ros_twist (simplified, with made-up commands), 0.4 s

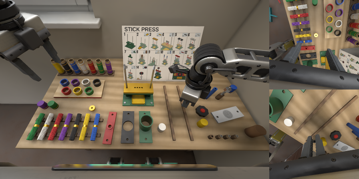R 319 -205 147, -6 -10 -99, 83 -55 0, 9. L 350 261 310, 0 0 -100, 94 -34 0, 69. Base. Head 0 55. Camera 112 0 537, 57 0 -82, 0 -100 0

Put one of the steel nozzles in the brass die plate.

right_twist: {linear: {x: 0.113, y: 0.160, z: 0.123}, angular: {x: -0.01, y: 0.01, z: 0.29}}
right_gripper: {position: 0.000}
left_twist: {linear: {x: 0.000, y: 0.000, z: 0.000}, angular: {x: 0.00, y: 0.00, z: 0.00}}
left_gripper: {position: 0.069}
cmd_vel: {linear: {x: 0.000, y: 0.000}, angular: {z: 0.000}}
head: {pan: 0.00, tilt: 0.00}
